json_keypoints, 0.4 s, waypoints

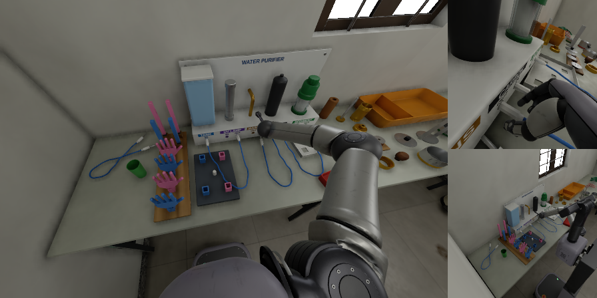R 604 -359 48, 49 0 -87, 0 -100 0, 17, tips 13 19 105, 12 61 105, 5 36 63, -8 34 58. Base. Head -11 53. Camera 125 -17 624, 59 -11 -80, -19 -98 0
{"arm": {"points": [545.0, -359.3, 152.4, 603.8, -340.9, 47.8, 603.6, -377.7, 47.7], "thumb": [13.3, 19.1, 104.7], "index": [12.4, 60.8, 105.5], "middle": [4.9, 36.2, 62.9], "ring": [-8.5, 33.5, 57.7]}, "base": [0.0, 0.0, 0.000], "head": [-0.193, 0.924]}

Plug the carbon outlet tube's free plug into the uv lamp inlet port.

{"arm": {"points": [491.2, -293.1, 160.2, 549.2, -286.8, 54.0, 542.8, -320.2, 54.0], "thumb": [12.9, 20.7, 104.3], "index": [12.4, 57.8, 105.4], "middle": [4.7, 36.3, 62.6], "ring": [-8.4, 33.5, 55.8]}, "base": [-0.1, 0.0, 0.000]}
